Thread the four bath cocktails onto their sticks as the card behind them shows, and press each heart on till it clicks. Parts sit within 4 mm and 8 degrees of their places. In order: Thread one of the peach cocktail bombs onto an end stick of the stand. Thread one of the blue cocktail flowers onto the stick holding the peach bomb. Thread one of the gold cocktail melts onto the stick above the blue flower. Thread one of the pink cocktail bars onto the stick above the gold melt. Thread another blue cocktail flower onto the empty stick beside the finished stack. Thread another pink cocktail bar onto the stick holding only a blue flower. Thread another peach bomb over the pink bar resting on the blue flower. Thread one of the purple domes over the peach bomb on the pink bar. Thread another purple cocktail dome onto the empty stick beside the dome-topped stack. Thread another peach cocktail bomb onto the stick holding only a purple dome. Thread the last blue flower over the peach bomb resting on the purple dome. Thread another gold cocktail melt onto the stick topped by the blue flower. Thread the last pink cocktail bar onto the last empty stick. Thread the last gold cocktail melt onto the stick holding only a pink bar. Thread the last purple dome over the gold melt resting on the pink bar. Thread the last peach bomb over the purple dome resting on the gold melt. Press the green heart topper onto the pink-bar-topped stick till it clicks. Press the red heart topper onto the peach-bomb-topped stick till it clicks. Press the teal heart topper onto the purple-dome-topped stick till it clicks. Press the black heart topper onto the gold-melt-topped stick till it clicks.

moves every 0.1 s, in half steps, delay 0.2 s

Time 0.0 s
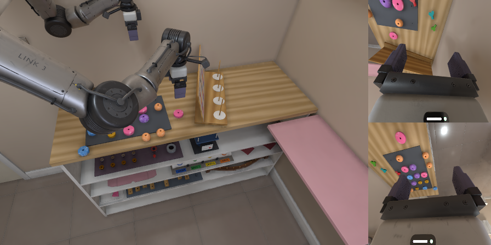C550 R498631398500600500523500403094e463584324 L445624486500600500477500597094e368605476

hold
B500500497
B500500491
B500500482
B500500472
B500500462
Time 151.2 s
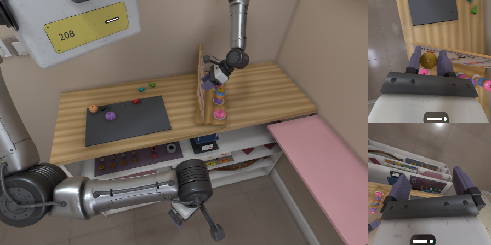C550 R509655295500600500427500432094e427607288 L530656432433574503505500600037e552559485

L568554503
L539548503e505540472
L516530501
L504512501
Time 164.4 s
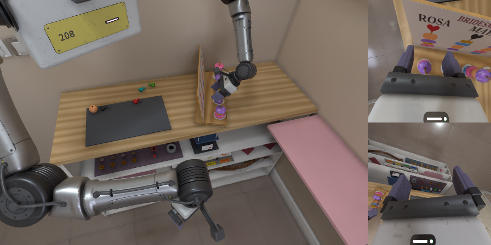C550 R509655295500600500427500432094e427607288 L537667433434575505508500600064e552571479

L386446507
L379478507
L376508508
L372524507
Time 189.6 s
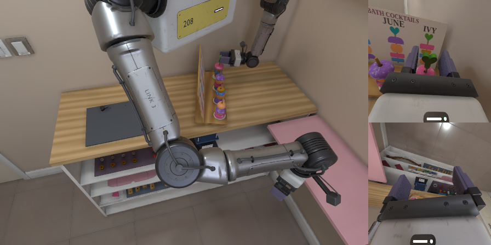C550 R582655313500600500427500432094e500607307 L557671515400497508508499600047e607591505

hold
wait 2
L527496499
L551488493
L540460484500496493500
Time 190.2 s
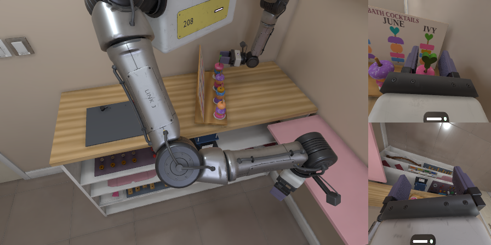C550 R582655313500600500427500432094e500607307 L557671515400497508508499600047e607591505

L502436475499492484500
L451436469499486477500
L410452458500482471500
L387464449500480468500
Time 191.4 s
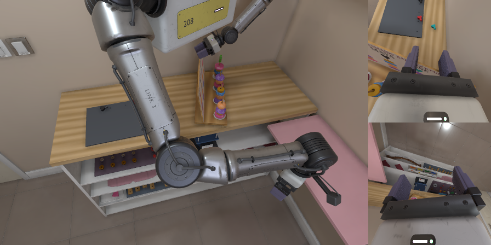C550 R582655313500600500427500432094e500607307 L518652492414548481478499597047e611569514

L402548455509484470500e433616474
L395552462513484470500
L394554459514482469500
L397554456514480469500
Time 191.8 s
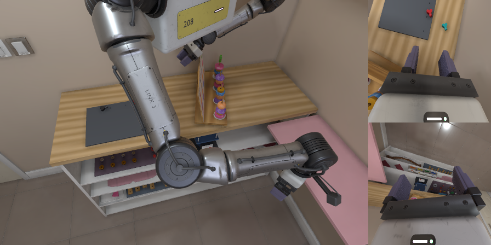C550 R582655313500600500427500432094e500607307 L498660483430566473464500593047e601592509

L396552458516480470500
L397552459515482471500
L398552457516482472500
L398552457519482472500
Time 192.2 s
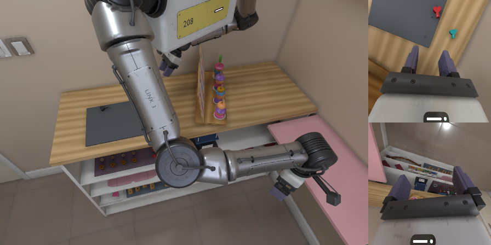C550 R582655313500600500427500432094e500607307 L475671474450582473452500587047e574611506

L397552459519480472500e343526453
L399550463520482475500e349514445
L407546463519484476500e358502439
L425544471515486481500
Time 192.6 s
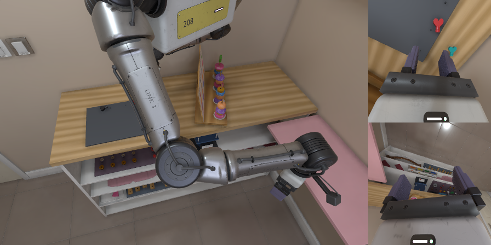C550 R582655313500600500427500432094e500607307 L453683465472593479440500580047e542619498

L449542479511490488500
L476530493506496495500
L492512497
hold
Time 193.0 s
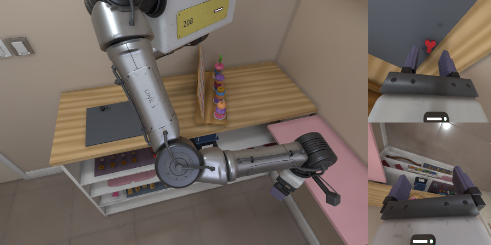C550 R581655313500600500427500432094e500607307 L437693458487598487432500573047e516619486

L500500500
hold
L500516500500498500500
L498540499500494500500
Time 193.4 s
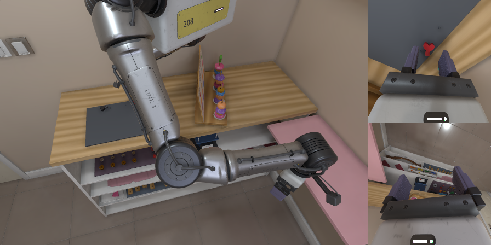C550 R582655313500600500427500432094e500607307 L436694458487598488432500573047e515619485

L499556497
L501558498500498500500
L502546501e486508467
L499530502
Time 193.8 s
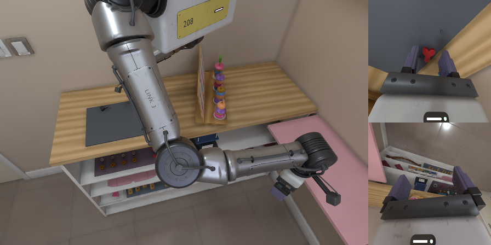C550 R582655313500600500427500432094e500607307 L435703458488598488430500571047e512619481

L500516500
L500506500
hold
L500500500500500500482
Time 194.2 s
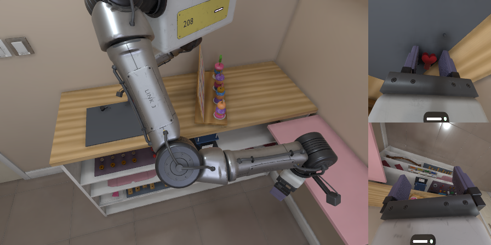C550 R582655313500600500427500432094e500607307 L435709458488598488430500571047e510620476

hold
hold
hold
hold
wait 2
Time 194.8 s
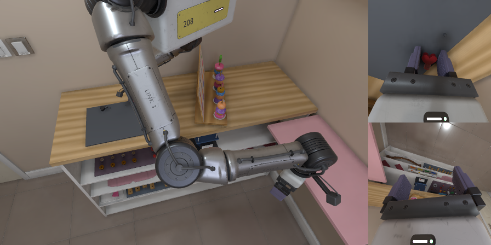C550 R582655313500600500427500432094e500607307 L436709458488598488430500571034e510620476

hold
L503470499499500502496
L511442498498502503500
L537430492490508510500e580510560
L566430482482514519500e618518558
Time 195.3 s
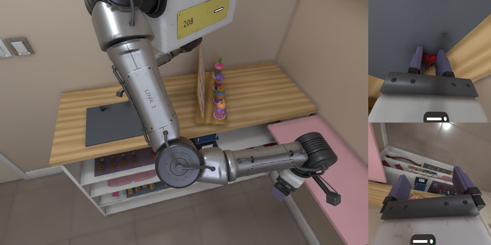C550 R581655313500600500427500432094e500607307 L436707457487598487430500571031e511620478

L589430476478518526500e646518552
L599428476475520529500e657512539
L601426472473522532500e664506525
L604424472474522535500e666496509
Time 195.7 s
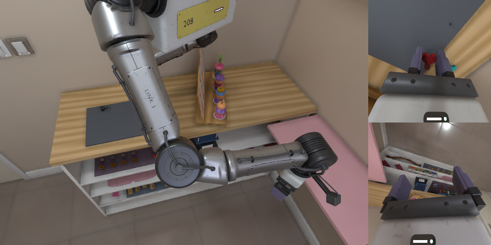C550 R582655313500600500427500432094e500607307 L447691455474594479436499577031e533623490

L604424472476522535500
L603424473480522537500
L595430475481520535500
L585438478483518532500
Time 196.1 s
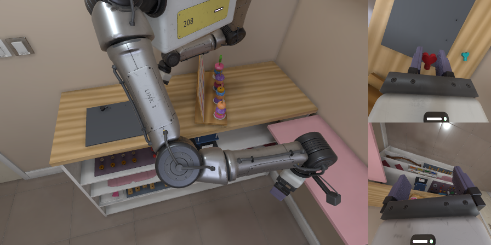C550 R582655313500600500427500432094e500607307 L469675449449580470449500586031e567622493

L576444481487518530500e623466448
L576446481490516529500e625464423
L580448482490516529500e623454412
L585450483490518532500e615440416
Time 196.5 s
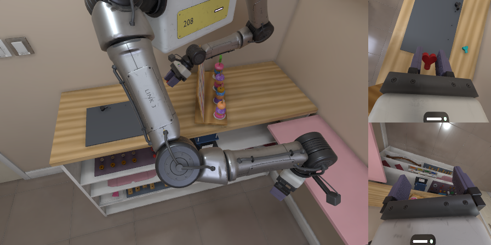C550 R582655314500600500427500432094e500607307 L487662445428562470462500592031e596615486

L592452483490520536500e608424424
L601458479490522539500e596414437
L610480478491524542500e570422468
L614504478491526545500e538446504
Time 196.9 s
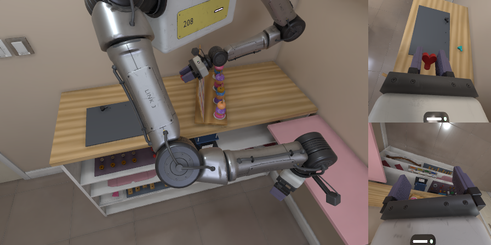C550 R582655313500600500427500432094e500607307 L505651441412541476473500596031e620603469

L616530480494526544500e506482523
L614548481497524544500e484516520
L612556482500522543500e470540509
L604554482500522539500e459556496
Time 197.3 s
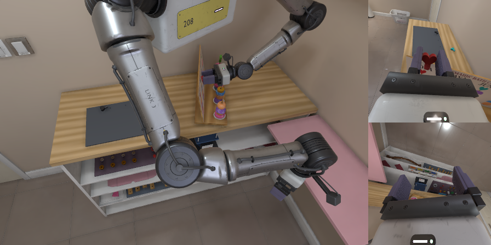C550 R582655314500600500427500432094e500607307 L528650437401511491491500600031e629591468

L581552485501518530500e459556489
L550548491502510518500e462550484
L524532497500504510500e476530489
Le489512495
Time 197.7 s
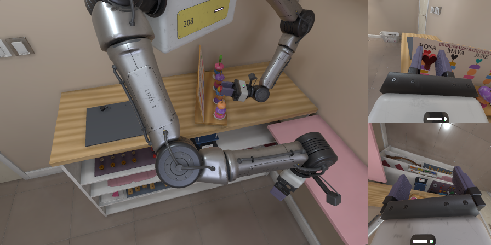C550 R582655313500600500427500432094e500607307 L549661433401484505505500600031e622601468

hold
L500502500
hold
hold
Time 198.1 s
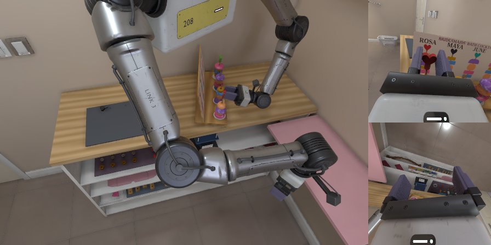C550 R582655313500600500427500432094e500607307 L552665432402479507507500600031e619605466

L500504500
L499508502e492508504
L497512501e489510505
L497512501e490510500
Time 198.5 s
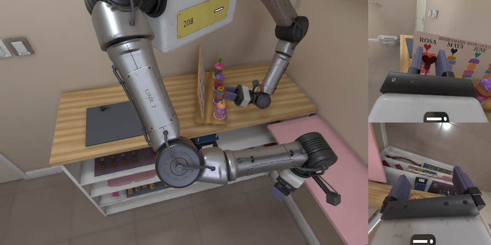C550 R582655313500600500427500432094e500607307 L552666432402479507507500600031e619605466

L500512500e491510499
L500512500e491510499
L500510500e491508499
Le496504499
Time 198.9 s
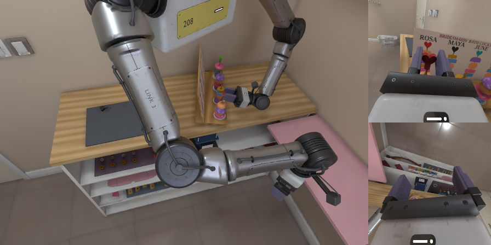C550 R582655313500600500427500432094e500607307 L552668433402479507507500600031e616608467

L500502500
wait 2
L500502500500500500510
hold
L500500500
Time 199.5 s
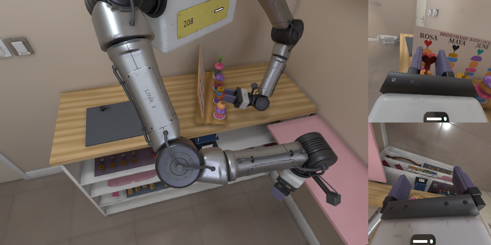C550 R582655313500600500427500432094e500607307 L552669433402479507507500600031e615609466

hold
hold
L494500501
L490502500
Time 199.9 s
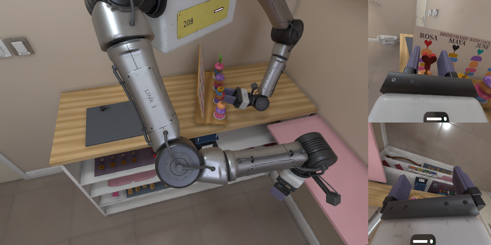C550 R582655313500600500427500432094e500607307 L552670433402479507507500600041e615609466

L486502500
L487502501
hold
L497500501
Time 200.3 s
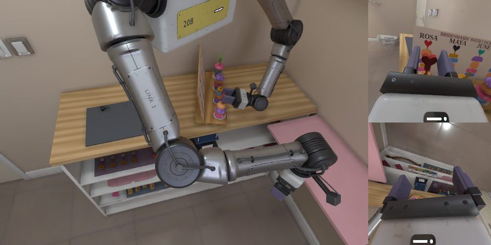C550 R582655313500600500427500432094e500607307 L550670433402479507507500600041e615609466

L500500500500502500480
hold
hold
hold
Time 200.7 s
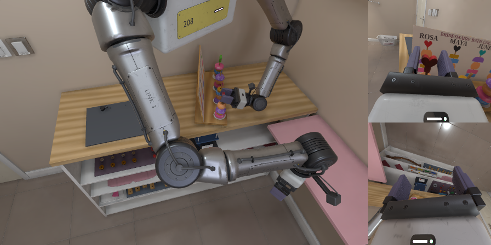C550 R582655313500600500427500432094e500607307 L549670433402479507508500600041e614610466

hold
hold
hold
hold
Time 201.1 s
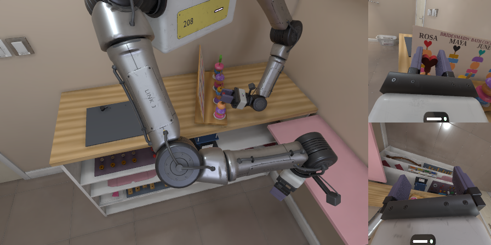C550 R582655313500600500427500432094e500607307 L549670433403479508508500600031e614610466

L500504500
L500508500
L498512499
L498514499
L498516499
hold
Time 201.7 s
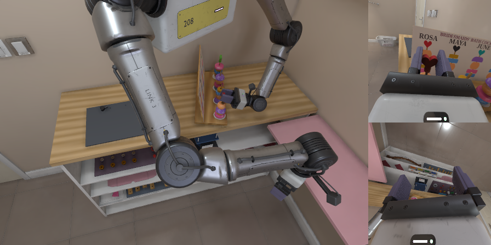C550 R582655314500600500427500432094e500607307 L549670433403478508508500600031e614610466

hold
L500510500
L500504500
L500502500
L500498500
